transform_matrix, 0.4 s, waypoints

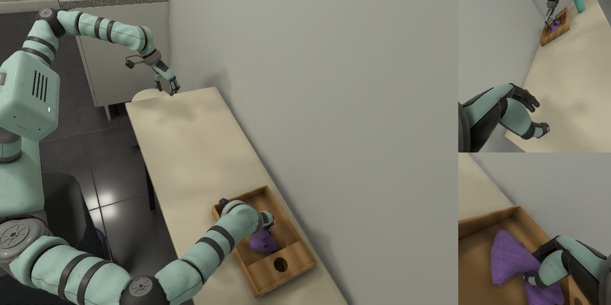R 698 -309 847, 4 1 -100, 100 5 4, 14, tips 11 24 104, 18 50 105, 3 52 105. L 588 269 923, 1 -1 -100, -75 66 -1, 32, tips 12 -17 104, 18 -61 105, 3 -62 105. Base. Camera 352 -586 1690, 35 52 -78, 91 -40 14
right matrix: -0.055 0.998 0.035 0.698 0.998 0.055 0.007 -0.309 0.005 0.035 -0.999 0.847; gripper: 0.014; thumb: 0.011 0.024 0.104; index: 0.018 0.050 0.105; middle: 0.003 0.052 0.105
left matrix: -0.665 -0.747 0.006 0.588 -0.747 0.665 -0.006 0.269 0.000 -0.009 -1.000 0.923; gripper: 0.032; thumb: 0.012 -0.017 0.104; index: 0.018 -0.061 0.105; middle: 0.003 -0.062 0.105
base: 0.000 0.000 0.000

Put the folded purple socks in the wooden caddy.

right matrix: -0.054 0.998 0.032 0.697 0.999 0.054 0.007 -0.309 0.005 0.032 -0.999 0.841; gripper: 0.000; thumb: 0.014 0.036 0.101; index: 0.018 0.042 0.102; middle: 0.003 0.049 0.103
left matrix: -0.665 -0.747 0.006 0.588 -0.747 0.665 -0.007 0.269 0.001 -0.009 -1.000 0.922; thumb: 0.013 -0.017 0.104
